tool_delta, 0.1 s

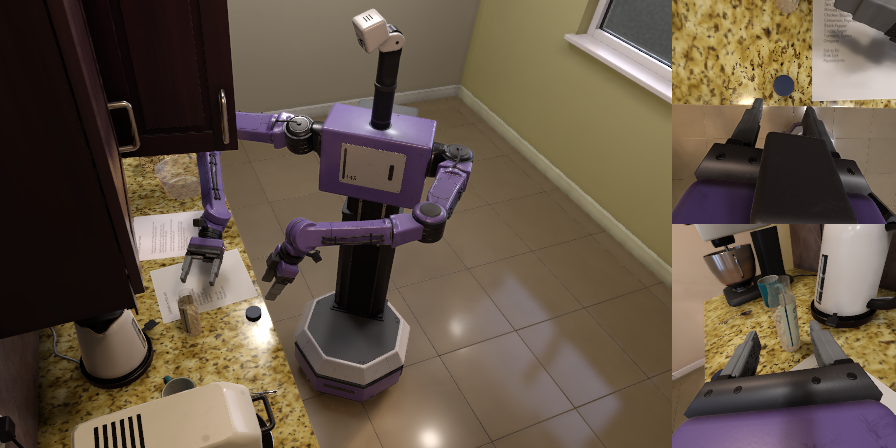R -317 1118 982, -9 24 -97, -100 0 10, 70. L -117 1121 965, -43 89 -10, -23 0 97, 58. Camera 2147, 4 67 74, 100 -6 0

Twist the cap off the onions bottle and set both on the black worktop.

done
